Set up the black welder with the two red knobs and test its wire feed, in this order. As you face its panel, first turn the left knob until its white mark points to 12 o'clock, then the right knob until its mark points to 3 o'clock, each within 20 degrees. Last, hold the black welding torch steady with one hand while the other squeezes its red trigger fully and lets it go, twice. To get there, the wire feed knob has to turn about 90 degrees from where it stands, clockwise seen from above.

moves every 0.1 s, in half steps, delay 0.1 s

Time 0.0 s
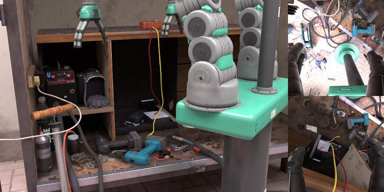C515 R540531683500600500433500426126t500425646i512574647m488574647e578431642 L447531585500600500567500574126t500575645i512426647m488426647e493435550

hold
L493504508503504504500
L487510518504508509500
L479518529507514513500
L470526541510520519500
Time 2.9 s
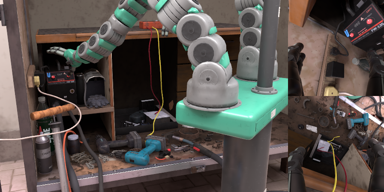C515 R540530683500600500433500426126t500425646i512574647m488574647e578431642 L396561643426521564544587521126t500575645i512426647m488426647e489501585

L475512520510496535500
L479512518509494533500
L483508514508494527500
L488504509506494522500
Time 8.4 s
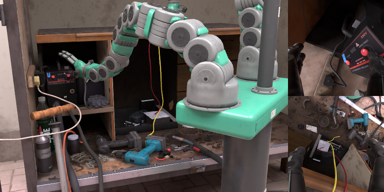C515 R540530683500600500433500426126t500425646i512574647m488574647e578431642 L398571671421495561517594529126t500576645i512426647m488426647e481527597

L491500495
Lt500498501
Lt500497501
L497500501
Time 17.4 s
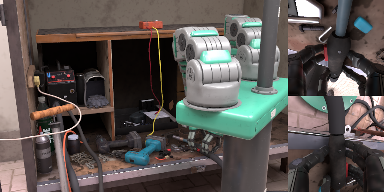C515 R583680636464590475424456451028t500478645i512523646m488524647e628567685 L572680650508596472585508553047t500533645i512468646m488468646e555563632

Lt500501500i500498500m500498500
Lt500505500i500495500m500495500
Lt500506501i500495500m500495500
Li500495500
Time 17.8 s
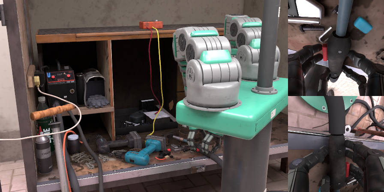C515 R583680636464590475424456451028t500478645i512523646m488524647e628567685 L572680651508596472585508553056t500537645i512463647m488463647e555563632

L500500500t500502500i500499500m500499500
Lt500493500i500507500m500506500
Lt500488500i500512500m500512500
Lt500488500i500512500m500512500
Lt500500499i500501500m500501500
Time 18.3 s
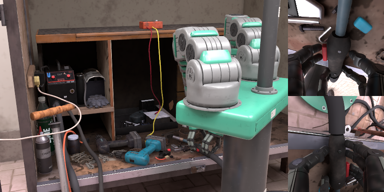C515 R583680636464590475424456451028t500478645i512523646m488524647e628567685 L572680651508596472585508553048t500532646i512468647m488467647e555563632

Lt500493497i500504498m500504498
Lt500484495i500510497m500510497
Lt500479494i500515496m500515496
hold
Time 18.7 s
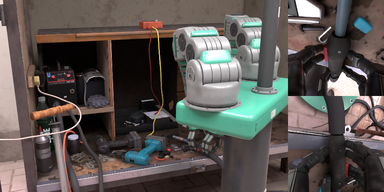C515 R583680636464590475424456451028t500478645i512523646m488524647e628567685 L572680650508596472585508553044t500530644i512469646m488469646e555563632

Lt500478493i500518496m500518496
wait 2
Lt500489497i500509498m500509498
Lt500499500i500499500m500499500
Lt500501500
Lt500501500i500498500m500498500
Lt500501500i500498500m500498500
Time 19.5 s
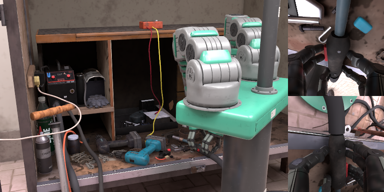C515 R583680636464590475424456451028t500478645i512523646m488524647e628567685 L572680651508596472585508553047t500532645i512468646m488468646e555563632

Lt500502500i500498500m500498500
Lt500506500i500495500m500495500
Lt500507500i500495500m500495500
Li500495500m500495500
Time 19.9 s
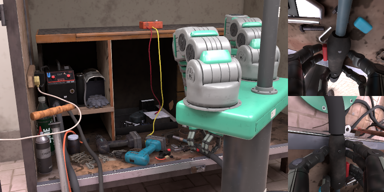C515 R583680636464590475424456451028t500478645i512523646m488524647e628567685 L572680651508596472585508553055t500536645i512464646m488464646e555563632

Lt500502500i500499500m500499500
Rt500502500i500498500m500497500 L499496502t500505500i500496500m500496500
Rt500501500i500499500m500499500 L498488503t500509500i500492500m500492500
Rt500499500i500501500m500501500 L499478506
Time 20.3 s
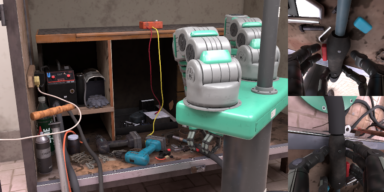C515 R583680636464590475424456451029t500478645i512524646m488525647e628567685 L572679651508596472585508553064t500541645i512460646m488460646e555562632

Rt500498500i500502500m500502500 L498472508i500494500m500494500
Rt500497500i500503500m500502500 L497468510
Rt500496501i500503500m500503500 L497464510
Rt500487501i500508500m500508500 L498458512
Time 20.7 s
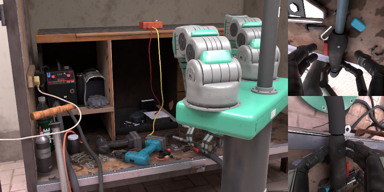C515 R583680636464590475424456451031t500478644i512526647m488526647e628567685 L572673653508596473585508553078t500548645i512453646m488453646e555556633

Rt500479501i500513500m500513500 L497450514
R503494502t500469500i500517500m500517500 L496448516
R509478508t500463499i500516500m500515500 L497450514
R515460513t500465498 L497452514
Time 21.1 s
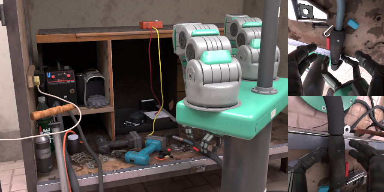C515 R584679636465590475424456451060t500463644i512540647m488540647e629565687 L571662656508596473584508553078t500548645i512453646m488453646e555546634

R522446517t500476497 L497454514
R528436520t500503501e536434509 L497460514
R529434521t500513503e538428505 L499466511
R524440518t500516503e530434503 L499476506
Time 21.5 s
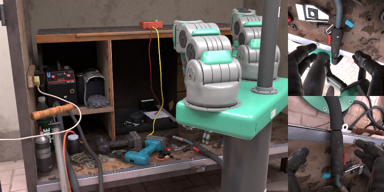C515 R589666640464590475424457451091t500438644i512547647m488547647e635551689 L570652659508596473584508553078t500548645i512453646m488453646e554539634

R519456511e522450501 L500482504
R512474507e516470500 L499488502
R505490503498500499500e507488499 L499496502
Re503498499
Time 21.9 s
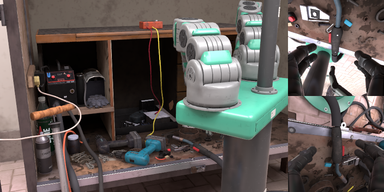C515 R592658642464590475424456451079t500451646i512547647m488547647e638543689 L570649659508596472585508553078t500548645i512453646m488453646e554537635

hold
hold
hold
hold
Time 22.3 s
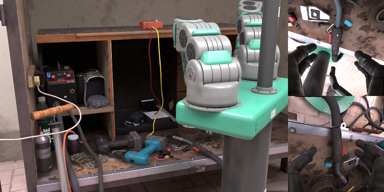C515 R592658642465590474424456452079t500451646i512547647m488547647e638544689 L570649659508596472585508553078t500548645i512453646m488453646e554537635

hold
hold
hold
hold
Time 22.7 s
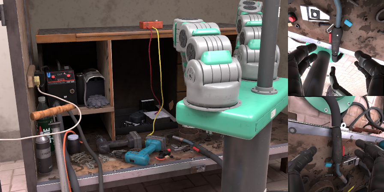C515 R592658642465590474424456452079t500451646i512547647m488547647e638544689 L570649659508596472585508553078t500548645i512453646m488453646e554537635

hold
hold
hold
hold
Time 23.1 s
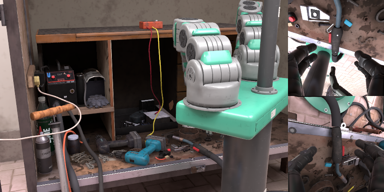C515 R592658642465590474424456452079t500451646i512547647m488547647e638544689 L570649659508596472585508553078t500548645i512453646m488453646e554537635

done
